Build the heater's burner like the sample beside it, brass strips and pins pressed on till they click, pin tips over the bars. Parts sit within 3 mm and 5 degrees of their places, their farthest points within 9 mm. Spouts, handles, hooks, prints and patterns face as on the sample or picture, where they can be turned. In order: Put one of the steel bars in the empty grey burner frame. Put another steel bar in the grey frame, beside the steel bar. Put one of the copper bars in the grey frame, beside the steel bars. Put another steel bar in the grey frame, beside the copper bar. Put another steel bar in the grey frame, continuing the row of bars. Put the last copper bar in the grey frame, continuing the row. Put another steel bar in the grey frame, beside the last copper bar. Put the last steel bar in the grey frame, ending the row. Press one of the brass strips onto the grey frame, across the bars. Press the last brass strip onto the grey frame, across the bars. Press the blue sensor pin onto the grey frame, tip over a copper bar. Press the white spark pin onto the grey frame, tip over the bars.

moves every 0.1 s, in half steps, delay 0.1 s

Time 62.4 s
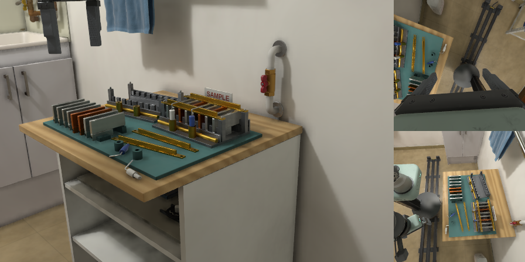C520 R446530444502600495464496407110e367469400

hold
B500503500
B500512500
B499524500
B499536500
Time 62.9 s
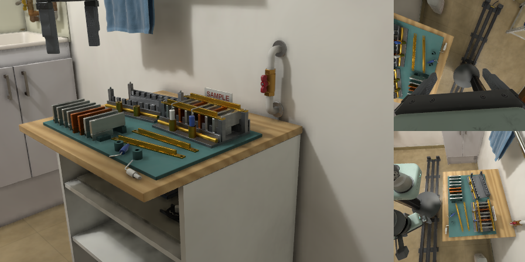C520 R443530447502600495464496407110e364469404

B499546500
B498554500
B498559500
B498563500
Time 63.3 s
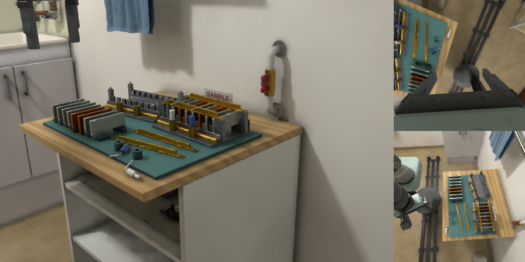C520 R427530464502600495464496407110e348469420

B498564500
B499563500
B499559500
B498553500
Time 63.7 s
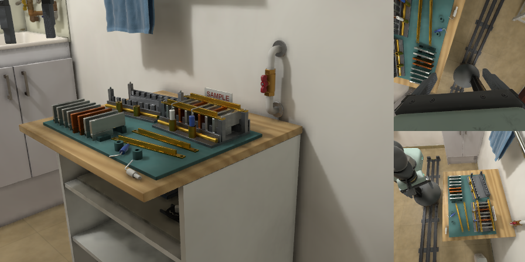C520 R408530484502600495464496407110e329469440

B498546499
B499537499
B499526500
B499514501
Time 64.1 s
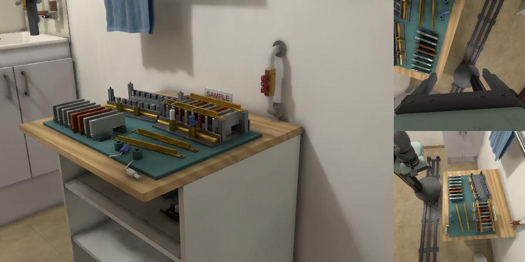C520 R396530496502600495464496407110e317469452

hold
hold
hold
hold
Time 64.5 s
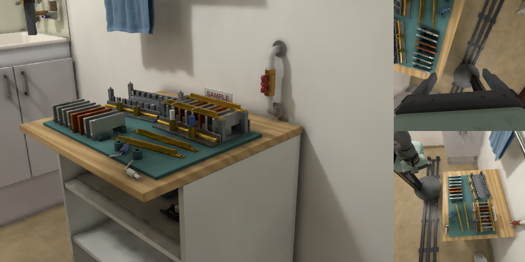C520 R395530497502600495464496407110e316469453

hold
R507506510497498494460
R516516523495494486460
R527530545491488473460
R541542563488484463460
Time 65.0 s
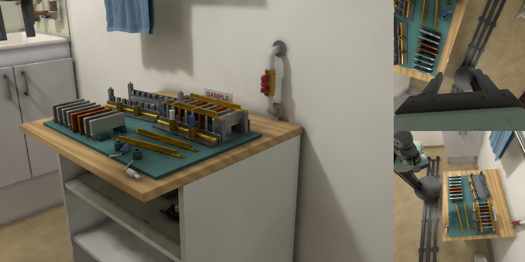C520 R398532500510599493466496406070e317468455

R551552580484478452460e528480534
R558558591486474445487e539478543
R558562594490462444500e546490536
R554566589496450447500e550504525
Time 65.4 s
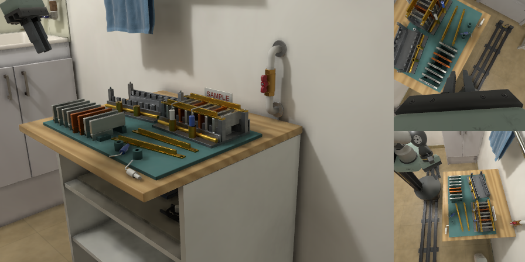C520 R409544518546588487482495402017e326464463

R543568577505440455500
R529568565510432464500
R519566548514428474500
R511560536512426481500
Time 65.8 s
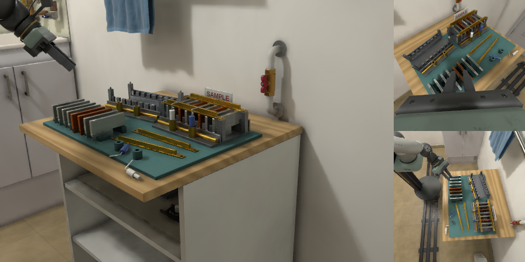C520 R418559534570569518527498404017e334479453

R507554526511436485500
R506550519511448488500
R502540511507466493500
R500526506503482497500
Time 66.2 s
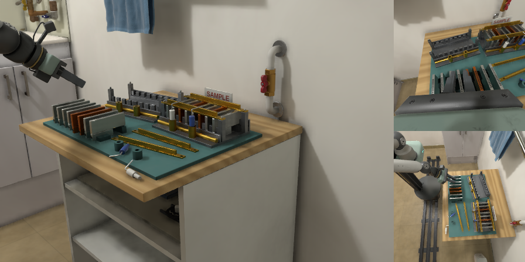C520 R419570539560560553566500425017e336493445

R500512503
hold
hold
hold
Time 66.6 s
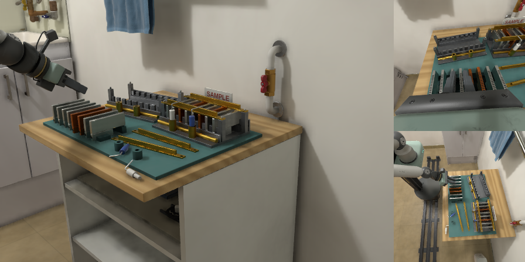C520 R419573540558559556569500428017e336494444

R500500500501500499500
R500502500
R501512499
R501524499
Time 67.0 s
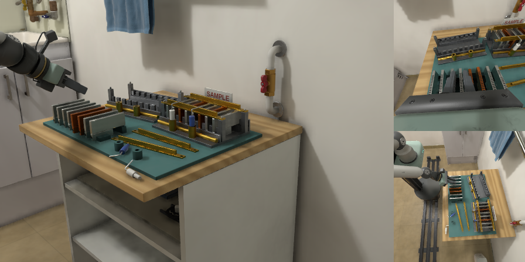C520 R419574540558558556569500428017e336497443

R501536499
R501542499
R501542499
R499536499
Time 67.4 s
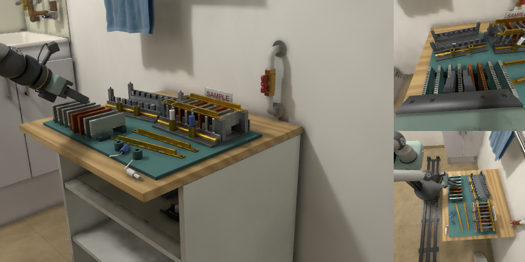C520 R420582539558558556569500428017e339507441

R499528501
R500520500
R500512500
hold
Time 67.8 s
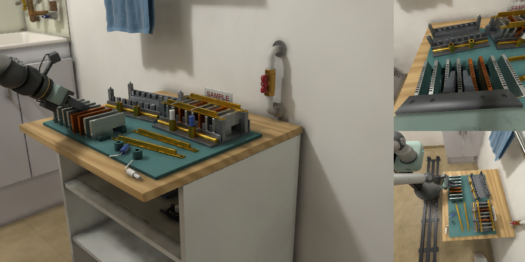C520 R419587539558558556569500428017e339512440

hold
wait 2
R500500500500500500483
hold
hold
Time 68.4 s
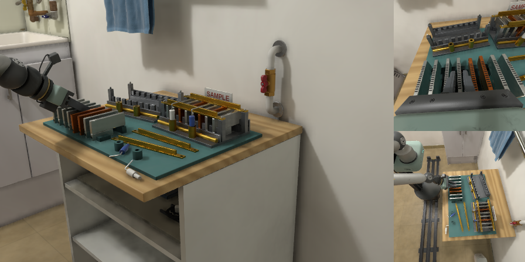C520 R419587539558558556569500428009e339512440

hold
R500498500
R500484500
R500468500
R500446500500498500500
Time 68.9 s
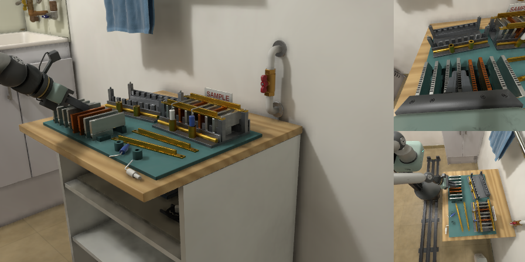C520 R419584539558558556569500428009e339508440

R506428503501496501500
R529426514510486505500
R557436527517476507500
R580446538521468508500
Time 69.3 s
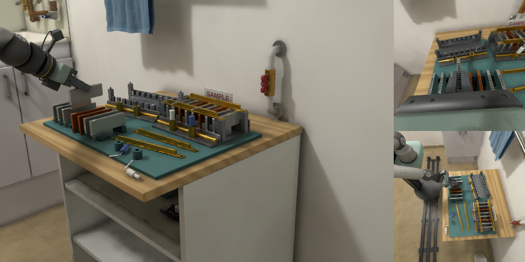C520 R426569542550556566576507436009e341486452

R593456543521468508500
R601472546512476505500
R604488546503488500500
R608502545493502495500
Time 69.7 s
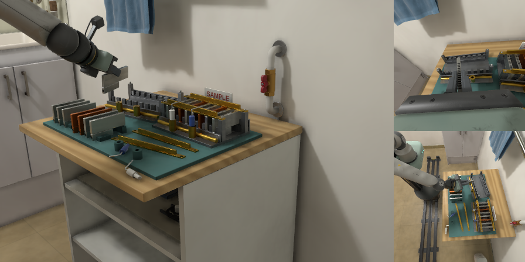C520 R447562552535551578586515452009e359483473

R608512542486512491500
R600520539483516491500
R589528533485516492500
R569538526488514492500
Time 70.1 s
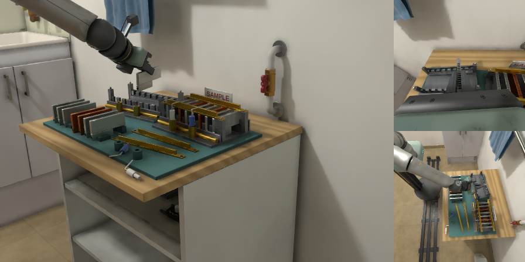C520 R469566561544557569582505443009e371488490

R547544517492512494500
R525540507
R508530500499502499500
R500516497
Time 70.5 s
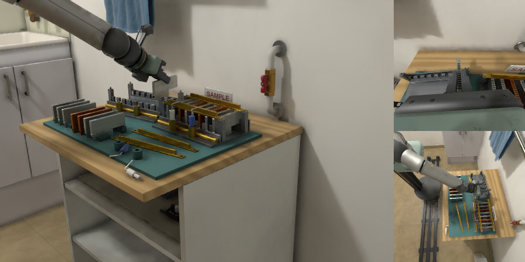C520 R476574563549558565579500439009e375494494

hold
hold
hold
R500506500
R501514499499500499500
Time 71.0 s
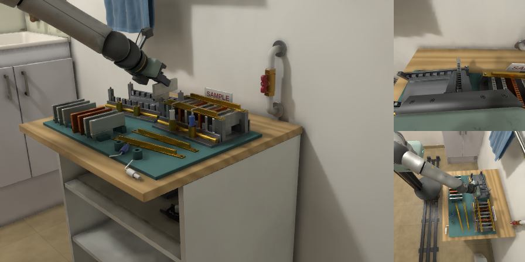C520 R476575563549558565579500439009e376495493

R501522499
R499528499
R499532499
R501530499
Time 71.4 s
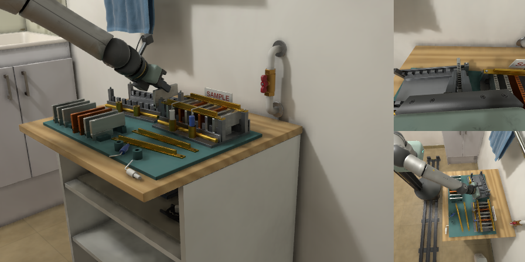C520 R476581563550558564579499439009e377499492

R500526500
R500520500
R499512499
hold
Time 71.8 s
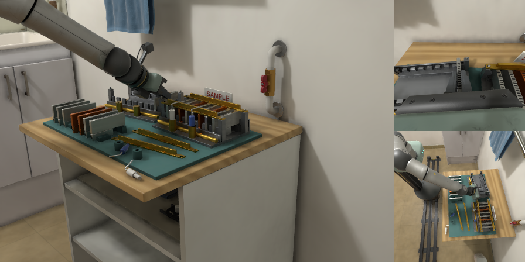C520 R476585563550558564579499439009e378503491

hold
hold
R500500500500500500510
R500500500500500500508
hold
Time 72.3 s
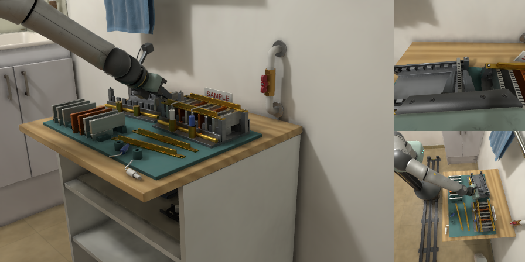C520 R476585563550558564579499439017e378503491

hold
R501492501
R501476501
R499460501
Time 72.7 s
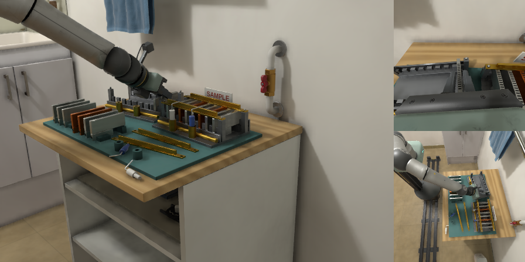C520 R476583563550558564579499439017e378501492

R496452498
R481454491497502500500
R453468481494506497500
R424480472493508495500
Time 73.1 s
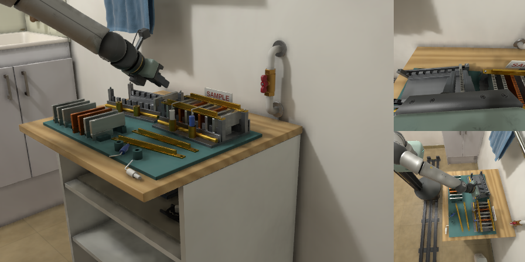C520 R471574561552559562578497437017e372491489

R401490465493510495500
R387496465497510497500
R381502464503508500500
R383504469506508500500
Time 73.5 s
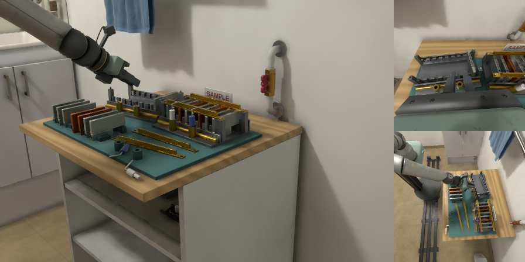C520 R447572553558559556573494432017e359489467

R385506472507508502500
R392510473507506502500
R403514477507506502500
R419520482507504502500
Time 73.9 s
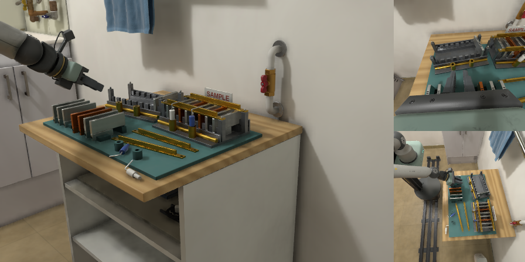C520 R424574547561557556569498427017e344499447

R438526486504502502500
R462536491501502501500
R483544496501502501500
R497542500
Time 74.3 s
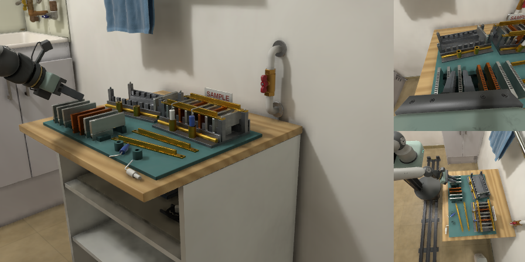C520 R414582545561556556567500426017e339511440

R500534500
R500522500
R500510500
hold
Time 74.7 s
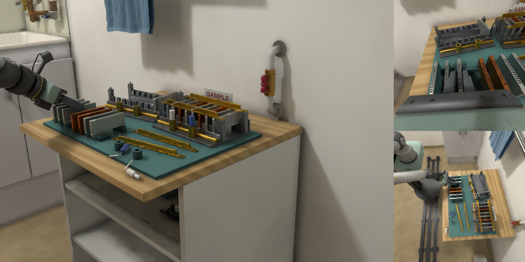C520 R414587545561556556567500426017e340516439

hold
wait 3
R501498499
hold
hold
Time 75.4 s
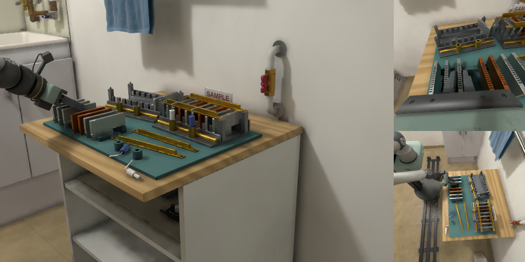C520 R414586545561556556567500426017e340516439

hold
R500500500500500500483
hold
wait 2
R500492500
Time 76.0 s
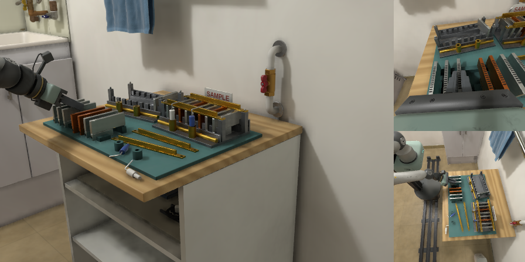C520 R414586545561556556567500426008e340516439

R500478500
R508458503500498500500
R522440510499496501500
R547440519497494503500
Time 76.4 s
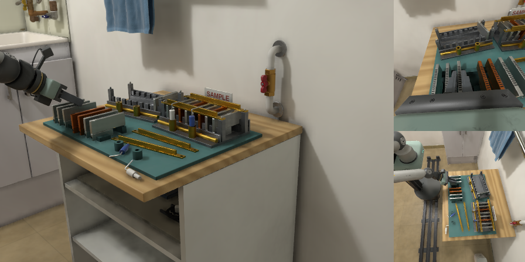C520 R416580545561556556568500427010e340505442

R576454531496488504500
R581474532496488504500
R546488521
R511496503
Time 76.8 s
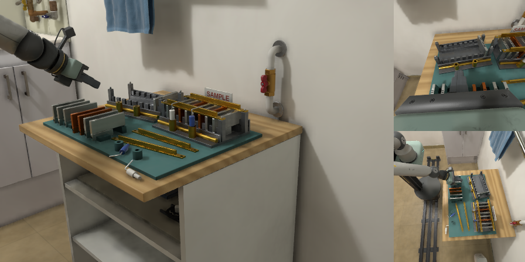C520 R430571551555559559573500432000e349489457

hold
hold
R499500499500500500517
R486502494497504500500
